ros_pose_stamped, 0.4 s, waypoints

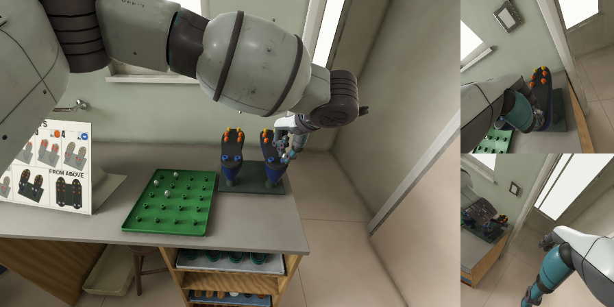R 468 -433 470, 0 0 -100, 100 0 0, 119, tips 21 -14 152, 30 130 154, 6 130 155. L 707 -143 176, 2 2 -100, -92 -40 -2, 2, tips 22 -43 152, 24 -74 154, 9 -56 78. Base. Head 3 36. Camera 243 5 515, 81 4 -59, 5 -100 0
right_pose: {position: {x: 0.4682, y: -0.4329, z: 0.4697}, orientation: {x: 0.707, y: 0.707, z: 0.001, w: 0.002}}
right_gripper: {position: 0.1190}
right_thumb: {thumb_x: 0.0213, thumb_y: -0.0136, thumb_z: 0.1519}
right_index: {index_x: 0.0299, index_y: 0.1296, index_z: 0.1536}
right_middle: {middle_x: 0.0057, middle_y: 0.1303, middle_z: 0.1545}
left_pose: {position: {x: 0.7070, y: -0.1427, z: 0.1765}, orientation: {x: -0.836, y: 0.549, z: -0.002, w: 0.011}}
left_gripper: {position: 0.0019}
left_thumb: {thumb_x: 0.0222, thumb_y: -0.0427, thumb_z: 0.1524}
left_index: {index_x: 0.0239, index_y: -0.0739, index_z: 0.1540}
left_middle: {middle_x: 0.0087, middle_y: -0.0559, middle_z: 0.0783}
base: {forward: 0.0000, left: 0.0000, turn_left: 0.000}
head: {pan: 0.053, tilt: 0.628}

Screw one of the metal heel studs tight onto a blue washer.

right_pose: {position: {x: 0.4688, y: -0.4329, z: 0.4693}, orientation: {x: 0.707, y: 0.707, z: 0.000, w: 0.002}}
right_thumb: {thumb_x: 0.0212, thumb_y: -0.0135, thumb_z: 0.1519}
right_index: {index_x: 0.0300, index_y: 0.1295, index_z: 0.1536}
left_pose: {position: {x: 0.7089, y: -0.1421, z: 0.1751}, orientation: {x: -0.532, y: 0.846, z: -0.010, w: 0.006}}
left_gripper: {position: 0.0000}
left_thumb: {thumb_x: 0.0250, thumb_y: -0.0599, thumb_z: 0.1469}
left_index: {index_x: 0.0267, index_y: -0.0562, index_z: 0.1472}
left_middle: {middle_x: 0.0087, middle_y: -0.0560, middle_z: 0.0782}
